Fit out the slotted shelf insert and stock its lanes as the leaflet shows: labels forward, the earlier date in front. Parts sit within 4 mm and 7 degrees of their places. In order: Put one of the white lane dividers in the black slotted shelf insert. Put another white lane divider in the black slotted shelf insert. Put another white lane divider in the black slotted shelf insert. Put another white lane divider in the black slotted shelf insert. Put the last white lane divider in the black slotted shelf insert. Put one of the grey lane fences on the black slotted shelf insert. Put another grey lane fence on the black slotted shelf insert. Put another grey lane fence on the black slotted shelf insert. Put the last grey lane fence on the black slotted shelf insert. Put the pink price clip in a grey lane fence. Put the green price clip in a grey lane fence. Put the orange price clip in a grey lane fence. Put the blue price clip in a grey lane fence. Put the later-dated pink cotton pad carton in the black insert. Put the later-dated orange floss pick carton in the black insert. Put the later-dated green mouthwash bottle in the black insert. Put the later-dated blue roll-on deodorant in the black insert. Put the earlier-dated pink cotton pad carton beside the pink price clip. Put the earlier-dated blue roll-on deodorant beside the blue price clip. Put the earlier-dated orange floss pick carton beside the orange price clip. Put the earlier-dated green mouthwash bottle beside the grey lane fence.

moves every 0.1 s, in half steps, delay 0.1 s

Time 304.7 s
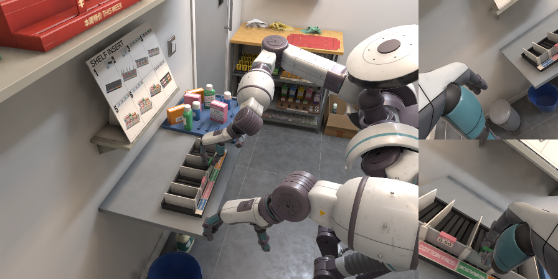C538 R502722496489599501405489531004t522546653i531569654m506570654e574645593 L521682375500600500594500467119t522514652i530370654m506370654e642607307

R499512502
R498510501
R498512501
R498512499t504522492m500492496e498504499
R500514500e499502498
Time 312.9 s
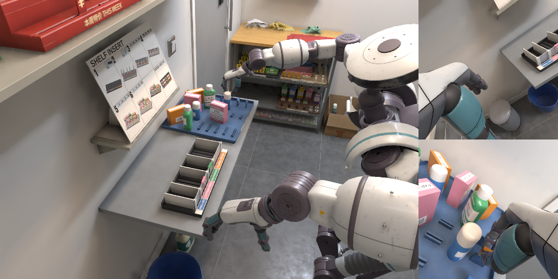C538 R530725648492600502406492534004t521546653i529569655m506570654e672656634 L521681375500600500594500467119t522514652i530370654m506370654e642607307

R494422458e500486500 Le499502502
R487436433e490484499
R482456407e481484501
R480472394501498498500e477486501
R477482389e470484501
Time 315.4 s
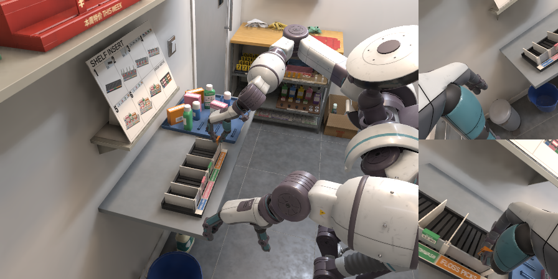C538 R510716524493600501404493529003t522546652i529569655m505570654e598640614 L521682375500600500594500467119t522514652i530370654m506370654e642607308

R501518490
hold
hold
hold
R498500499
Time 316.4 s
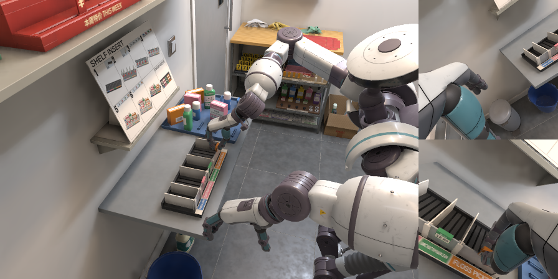C538 R509721519494600503404493528003t522546652i529569655m505570654e593642610 L521681375500600500594500467119t522514652i530370654m506370654e642606307

R498512501
R500512500
R500512500
R498510499
R498512499
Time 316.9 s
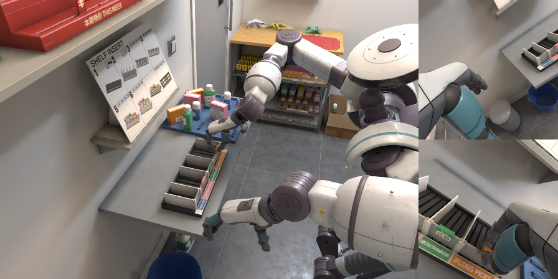C538 R509724519494600503404493528003t522546652i529569655m505570654e592644610 L521682375500600500594500467119t522514652i530370654m506370654e642607307

R500512500
R500514500
R500512500
R500512500t502519493i500484493
R500510500
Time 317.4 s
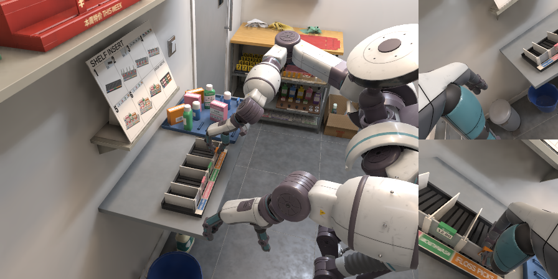C538 R509727519494600503404493528003t522546652i529569655m505570654e591646610 L521681375500600500594500467119t522514652i530370654m506370654e642607307

hold
hold
R500500500t501514495i500489496m501496498
R500498500t500504499i500497499m500499500
Rt500499500i500501500m499500500
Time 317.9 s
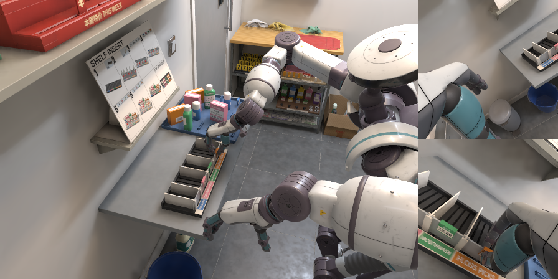C538 R509728519494600503404493528004t522546652i529569654m506570653e591647610 L521681375500600500594500467119t522514652i530370654m506370654e642607307

Rm500501500
hold
Rt500500499i500501500m500501500
Rt500497500i500503500m500503500
Rt500496500i500504500m500504500
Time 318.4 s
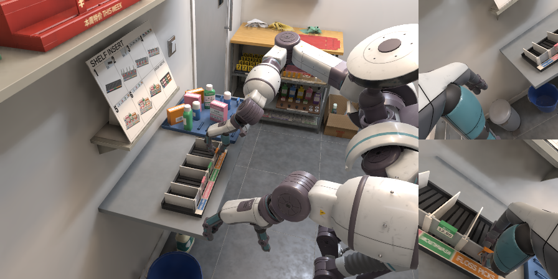C538 R509728519494600503404493528008t521543652i529571655m506572654e591647610 L521682375500600500594500467119t522514652i530370654m506370654e642607307

hold
Ri500504500m500502500
R500490500e502486501
R500470500t500499501m500501501e502474499
R505456510i501500500m500501501
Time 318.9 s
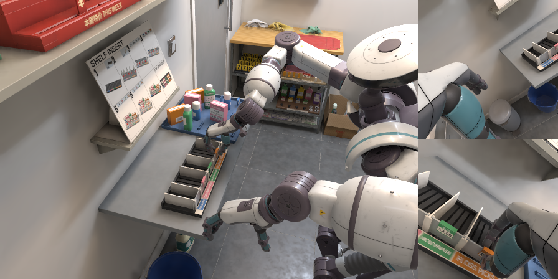C538 R509727520494600503404493528016t521540652i529577655m505576654e591646610 L521682375500600500594500467119t522514652i530370654m506370654e642607307

R519458535
R531470564499502502500
R542484588e594500556
R547494600e608504558
R548496602499502502500e617506556
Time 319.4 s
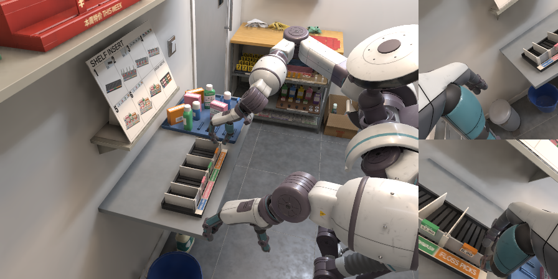C538 R514719530493600503405492529018t521539653i530577655m505577655e604642618 L521682375500600501594500467119t522514652i530370654m506370654e642607307

R551500601e619514549
R549496600e623516543
R550498603502502501500e624520538
R548496602501502502500e625518529
R549498600499502502500e627522524
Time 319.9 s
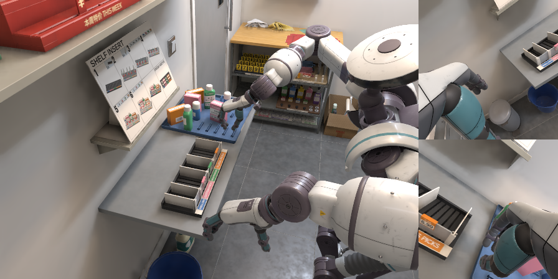C538 R526718556491600504405491530018t521539653i530577655m505577655e634645630 L521681375500600501594500467119t522514652i530370654m506370654e642607307

R548496602499502502500e625524515
R548496602e624526510
R546500602e616528502
R542498605499502502500e610528496
R537498605e600526493
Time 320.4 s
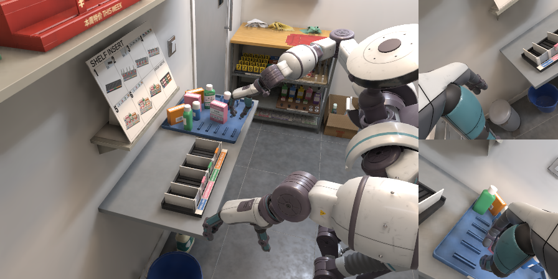C538 R537717582490599504405489531018t521539653i530577655m505577655e666652634 L521681375500600501594500467119t522514652i530370654m506370654e642607307

R532496608501502502500t500501500
R523496609501502502500
R516498612
R508498611499502502500
R499500613
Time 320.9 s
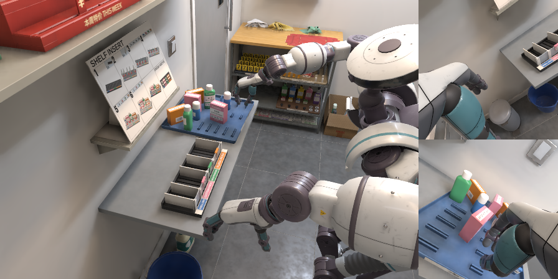C538 R544716609488599504406488532017t521540653i530577655m505577655e686657632 L521681375500600501594500467119t522514652i530370654m506370654e642607307

R493500613501502502500
R490502610501502502500
R490512603501502502500
R492526583501502502500
R495538551
